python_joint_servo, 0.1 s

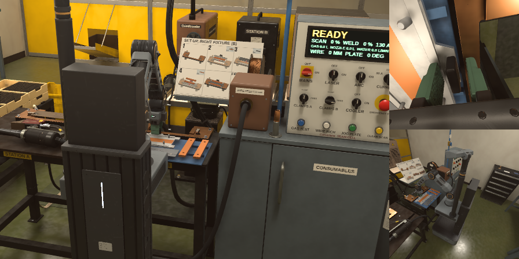R joints -6 46 94 0 39 97, 550 49 42, 0 0 -100, 100 -3 0, 35. Torso joints 413. Base. Camera -1409 -529 870, 91 18 -37, 21 -98 2
arm.servo_j([-0.100, 0.808, 1.647, 0.003, 0.687, 1.694])
arm.gripper.move(0.035)
torso.move(0.413)
base.move(0.000, 0.000, 0.000)

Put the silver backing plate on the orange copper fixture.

arm.servo_j([-0.099, 0.808, 1.647, 0.003, 0.686, 1.693])
arm.gripper.move(0.000)
